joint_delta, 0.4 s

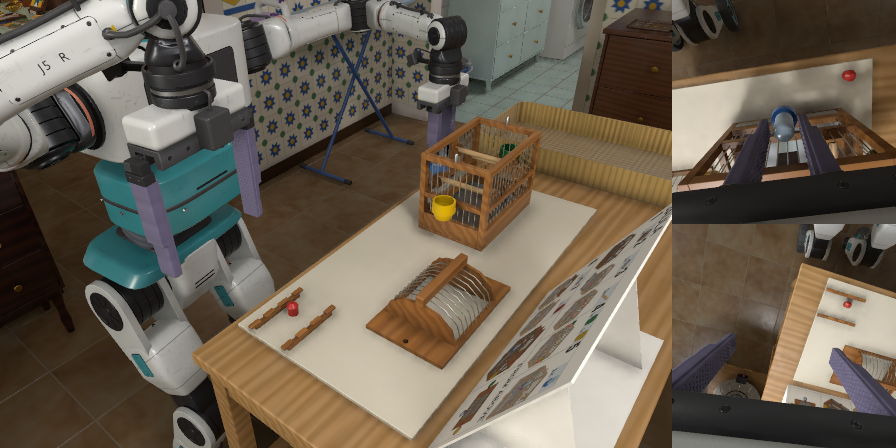R joints 121 51 -92 99 114 -108 52, 420 -259 319, 0 0 -100, 0 100 0, 128. L joints 104 73 -102 102 94 -90 20, 428 405 135, 0 -1 -100, 14 99 -1, 40. Torso joints 345. Base. Camera 838 -611 670, -47 69 -55, 84 54 -5

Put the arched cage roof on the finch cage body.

R499501499502499501500500 L551487491494523463502500 T501 B500500500
